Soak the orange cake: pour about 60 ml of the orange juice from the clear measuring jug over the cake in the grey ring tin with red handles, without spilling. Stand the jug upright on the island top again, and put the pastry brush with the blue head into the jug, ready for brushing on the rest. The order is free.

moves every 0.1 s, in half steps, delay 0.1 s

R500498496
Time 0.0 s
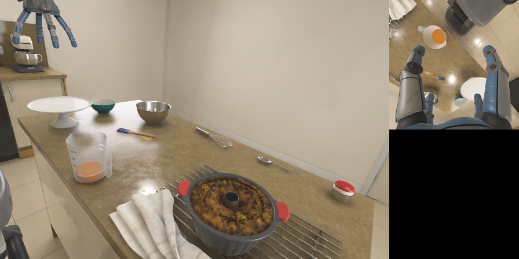C523 R392508410501600501426500567126t500427623i572500623m500572623r428500623e374486354

Rt500497499i503500499m500503499r497500499
Rt500488494i513500494m500513494r487500494
R501498498t500477485i524500485m500524485r476500485
Rt500473480i527500479m500527479r473500479
Rt500480482i521500481m500521481r479500481
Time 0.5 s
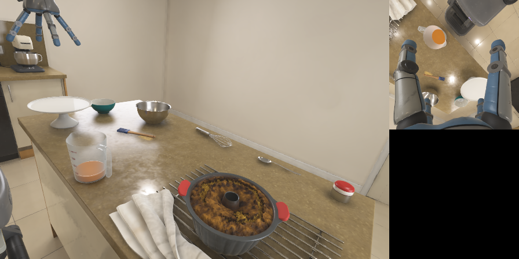C523 R392508410501600500426500567126t500411614i589500615m500589615r411500615e374486354

hold
hold
Rt500498497
Rt500499498i500500501m500500501r500500501
R505504496500498500500t500507506i487500511m500487511r513500511
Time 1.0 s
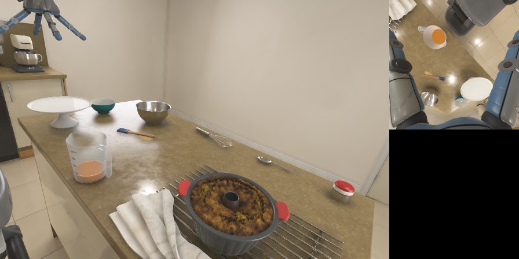C523 R392508410500600500426500567126t500397601i604500600m500604600r396500600e374486354

R508514493500492500500t500509507i488500510m500488510r512500510
R517530489499484497500t500506503i493500505m500493505r507500505
R524548485497476496500i500500499m500500499r500500499
R532568483497468494500t500499497
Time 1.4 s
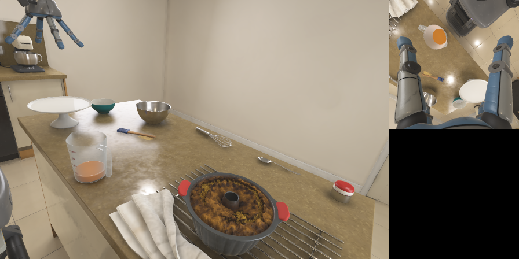C523 R394512410501600500422501562126t500409613i591500613m500591613r409500613e374485352

R543586480495460493500t500496496i511500490m500511490r489500490
R548598478493454492500t500504502i502500498m500502498r498500498
R551602477490450493500t500505503i508500492m500508492r492500492
R549602476490452493500t500504503i495500502m500495502r505500502
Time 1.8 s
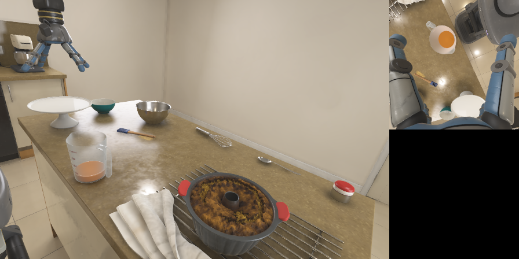C523 R402530406506600497408507537126t500407609i595500610m500595610r405500610e373484346

R546600477492454494500t500503502i499500500m500499500r501500500
R541594479494460494500t500514508i482500512m500482512r518500512
R534588482494468494500t500500501i498500502m500498502r502500502
R528574485496478495500t500508504i485500508m500485508r515500508
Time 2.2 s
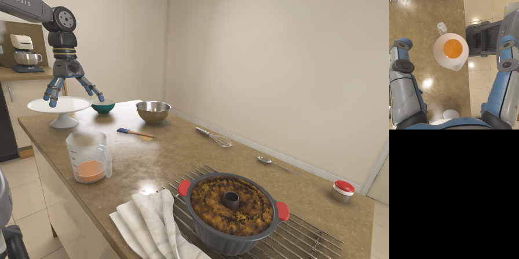C523 R412552402512599493401512504126t500415614i590500612m500591612r409500612e374484347

R519556490496486498500t500494496i502500497m500502497r498500497
R511538492i503500497m500503497r497500497
R505522496501498498500t500494497
R502510496
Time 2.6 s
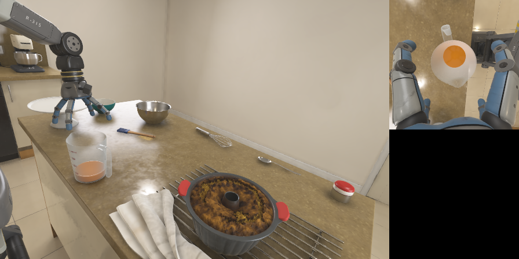C523 R417565400515599492401514492126t500414614i585500615m500585615r415500615e377485350

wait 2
R499498497
hold
R500498496
R500496496
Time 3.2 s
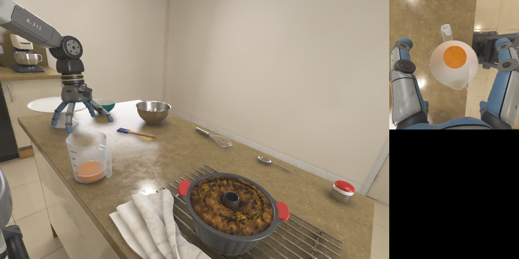C523 R417567400515598492401515492126t500412613i588500613m500588613r412500613e377485350

R500496496
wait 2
Rt500501501i499500501m500499501r501500501
R502504496t500505504i495500504m500495504r505500504
R502512496t500505504
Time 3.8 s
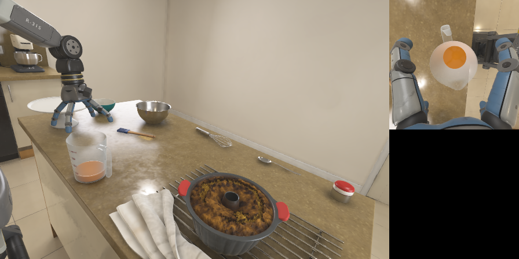C523 R417567400515598492401515492126t500412613i588500613m500588613r412500613e377485350

R505524496t500506504i495500504m500495504r505500504
R505536496t500505503i495500503m500495503r505500503
R507544495t500504502i494500503m500494503r506500503
R507546495t500511505i483500507m500483507r517500507
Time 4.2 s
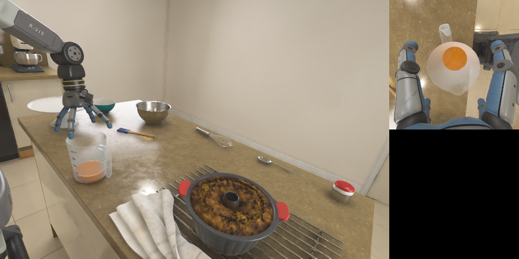C523 R418572400515598492401515492126t500419618i582500618m500582617r418500617e378486352

R507544495t500502501i495500503m500495503r505500503
R507540495t500508503i487500505m500487505r513500505
R505528496500500500500t500495498i507500497m500507497r493500497
R502516496
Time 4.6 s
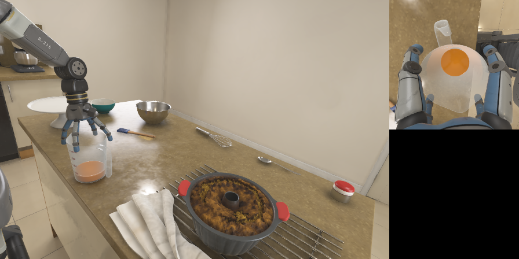C523 R419582399515598492401515491126t500425621i572500623m500572623r428500623e381487356

R501506498
hold
hold
hold
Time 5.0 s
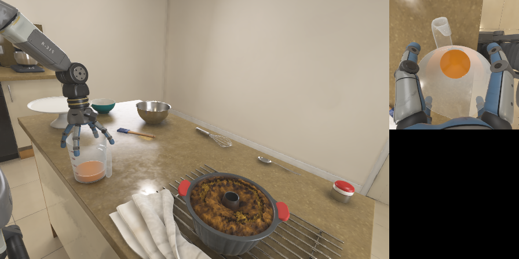C523 R420584399515598492401515491126t500420619i579500619m500579619r421500619e382488357

Rt500509503i496500502m500496502r504500502
Rt500508504
Rt500505503
Rt500500501i497500502m500497502r503500502
Rt500500501
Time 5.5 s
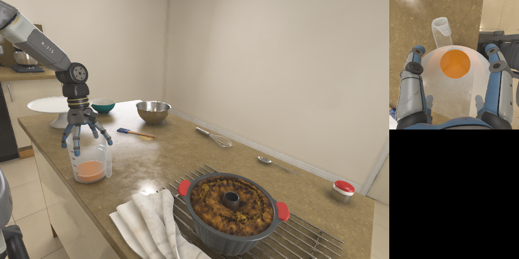C523 R420584399515598492401515491126t500427623i575500622m500575622r425500622e382488357

Rt500502500i497500502m500497502r503500502
Rt500504500i496500501m500499500r504500501
Rt500504500i496500501m500501500r504500501
Rt500504499i494500500r506500500
Rt500504500i495500500r505500500
Rt500503500i498500500r505500500
Rt500503500i502500500m500499500r505500500
Rt500501500r505500500
Rt500497500r504500500
Rt500509502i481500503m500481506r516500502
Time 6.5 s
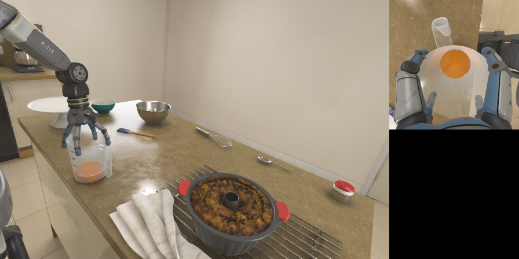C523 R420584399515598492401515491126t500435623i570500623m500575622r437500623e382488357

R500498496t500523503i462500503m500462507r534500501
Rt500534500i448500497m500448502r549500494
Rt500532500i454500497m500454501r550500493
Rm499459501r551500492
Ri456499497m499460501r551499492
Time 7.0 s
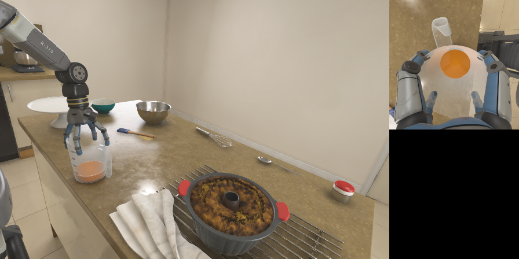C523 R420584399516598492401515491112t500438624i561500624m500564625r439500624e382488357

Ri456499498m499460502r550499493
Ri456498497m498460501r550499493
R500498496i456498497m498460501r550498493
R500494496i456498497m497461502r550498493
R499486493i456497497m497461502r550497493
R500478491i456497498m496461502r549497494
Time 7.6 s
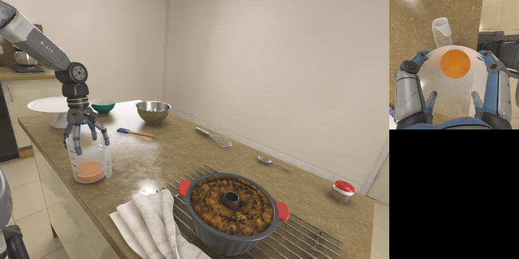C523 R420584399515598492401515491113t500437623i561500624m500564625r439500624e382488357

R507470488i456496498m496461502r549497494
R517464482498498499500i456496497m496461501r550496493
R530460473499498497500t499531501i456496497m495461502r550496493
R543458466498498495500t499531501i456495498m495462502r549496494
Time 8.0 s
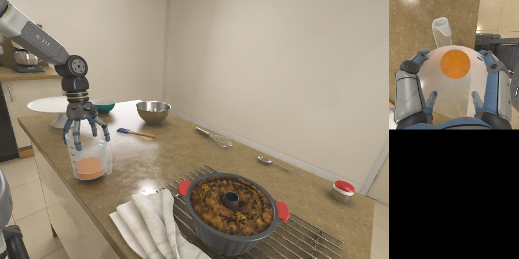C523 R422578396516598491402515490113t500437623i561500624m500564625r439500624e381486354

R556460459497498494500t499532501i456495498m495462502r549495494
R567460454496498491500t499532501i457495498m494462502r550495493
R578464451496500491500t499532501i457495498m494463502r550495493
R588464449495500488500t499532501i457495498m494463502r549495493
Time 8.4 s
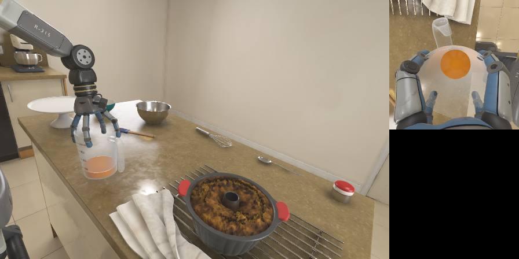C523 R435570387521597489403520489113t500437623i561500624m500564625r439500624e381485349

R590466450493498487500t499532501i457494498m494464502r549495493
R591464448492498485500t499532501i458494498m493464502r550495493
R589464447492498485500t499532501i458494498m493464502r550494493
R588462449491498482500t499532500i458494498m493465502r550494493
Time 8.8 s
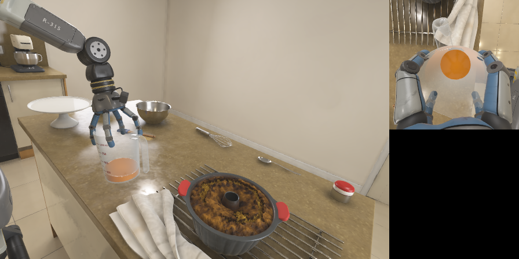C523 R455563377530594485405528487113t500437623i561500624m500564624r439500624e385486348

R587462451491498482500t499532500i458494498m493465502r550494493
R589462452491498482500t499532500i459493498m493466502r549494493
R590462450491498479500t499531500i459493498m492466502r549494493
R589462452491498479500t499531501i459493498m492466503r550494493
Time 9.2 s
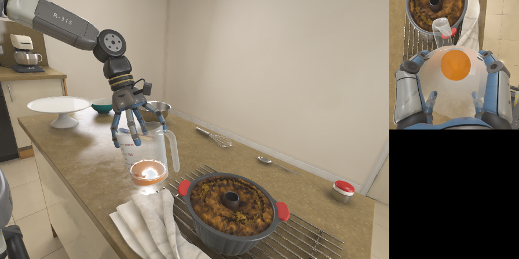C523 R474555366541589480409538484113t500438623i561500624m500564624r439500624e391488347

R589464452491498479500t499531501i459493499m492466503r550493493
R589468452489498478500t499532501i460493499m492467503r550493493
R590474450490498477500t499532501i460493499m492467503r549493494
R590480450490498477500t499532501i460492499m491468503r549493493
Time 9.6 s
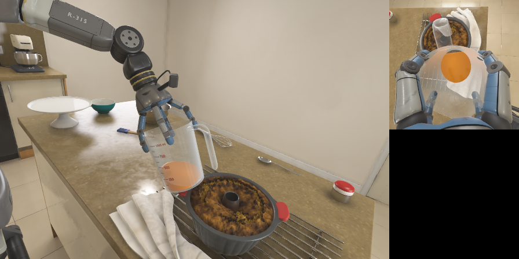C523 R494549356554580474416550479113t500438623i561500624m500564624r439500624e399492347

R591490451489498474500t499532501i460492499m491468503r549493494
R596498451487498473500t499532501i461492499m491468503r550493493
R591504453487498473500t499532501i461492499m491469503r550493493
R588508454488498471500t499532500i461492499m490469503r550492493
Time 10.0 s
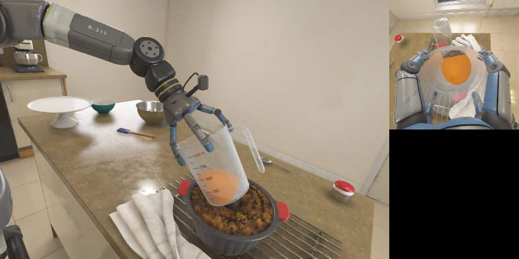C523 R514547345567568469425561474113t500438624i561500624m500565624r439500624e410498346

R582510457490498472500t499532500i461492499m490469503r549492493
R575512461491498475500t499532500i461491499m490470503r549492493
R567516468490498477500t499532500i462491499m490470503r550492493
R559518470491500479500t499532500i462491499m490470503r550492493
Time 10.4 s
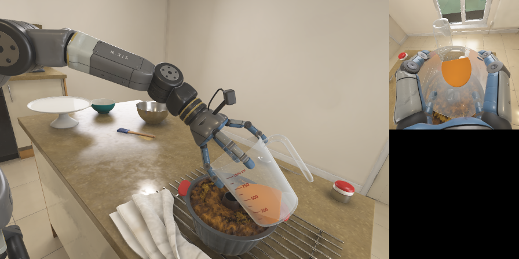C523 R532550335578552465438571469113t500438623i561500624m500565624r439500624e420508344

R549520476492500480500t499532500i462491499m489471503r550492493
R540522480493498483500t499532500i462491499m489471503r549492493
R530522486496498486500t499532500i463491499m489471503r550491493
R523518490497498489500t499532500i463491499m489472503r550491493
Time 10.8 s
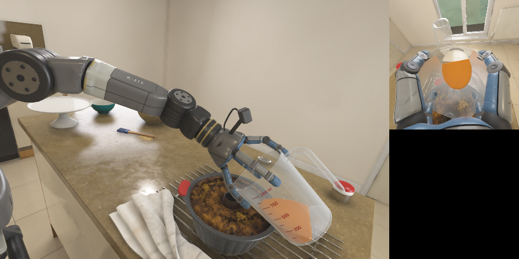C523 R543555330583540462447577464113t500438623i561500624m500565624r439500624e428519343

R516514491496500491500t498532500i463490499m489472503r550491493
R513512493497500494500t498532501i463490500m488472503r550491493
R507508495t498532501i464490500m488473503r550491493
R504502497500500496500t498532501i464490500m488473503r550491493
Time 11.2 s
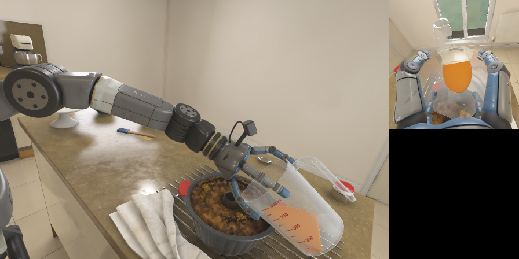C523 R547559328585536462450578462113t500438624i561500624m500565624r439500624e431525342

Rt498532500i464490500m488473503r550491493
R497496501499500497500t498532500i464490500m488474503r550491493
Rt498532500i465489500m488474503r550490493
R498496499t498532501i465489500m488474504r550490493
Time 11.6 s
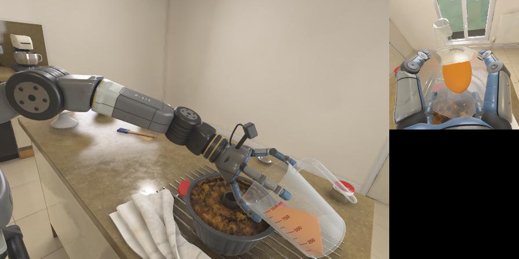C523 R547559328586535462451579462113t500438624i561500624m500565624r439500624e432526342

Rt498532501i465489500m488474504r550490493
Rt498532501i465489500m488474504r550490493
Rt498532500i465489500m488474503r550490492
Rt498532500i465489500m488475503r550490492
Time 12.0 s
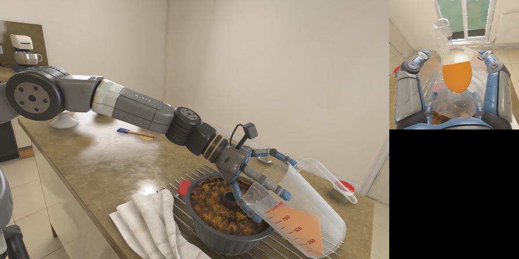C523 R547559328586535462451579462114t500438624i561500624m500565624r439500624e432527342

R497494501t498532500i465489500m488475503r550490492
R496492503t498532500i466489500m488475503r550490492
Rt498532500i466488500m488475503r550489492
Rt498532500i466488500m488475503r550489492
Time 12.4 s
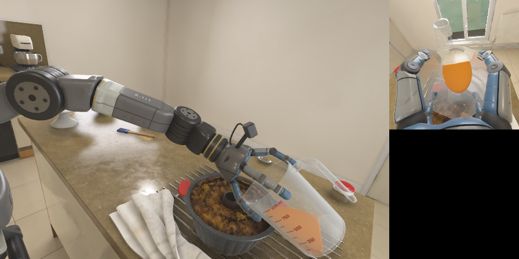C523 R547559329586535462451579462113t500439624i561500624m500565624r439500624e432526342

R496496498t498532500i466488500m488476503r550489492
Rt498532500i466488500m488476503r550489492
Rt498532500i466488500m488476503r550489492
Rt498531500i466488500m488476504r550489492
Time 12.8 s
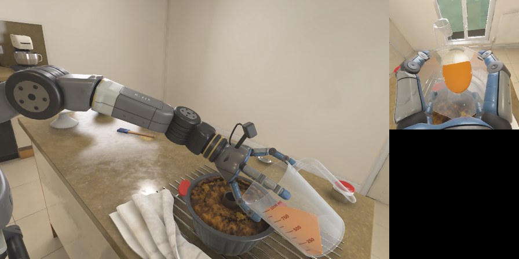C523 R547559328586535462451579462113t500439624i561500624m500565624r439500624e432526342

Rt498531500i466488500m488476504r550489492
Rt498531500i466487500m488477504r550489492
Rt498531500i466487500m488476504r550489492
Rt498531500i466487500m488477504r550488492
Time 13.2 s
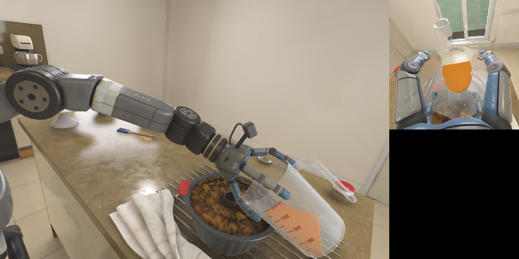C523 R547559328586535462451579462113t500439624i561500624m500565624r439500624e432526342

Rt498531500i466487500m488477504r550488492
Rt498531500i466487500m488477504r550488492
R500494500497500496500t498531500i466487500m488477504r550488492
R500494500498500495500t498531500i466487500m488477504r550488492
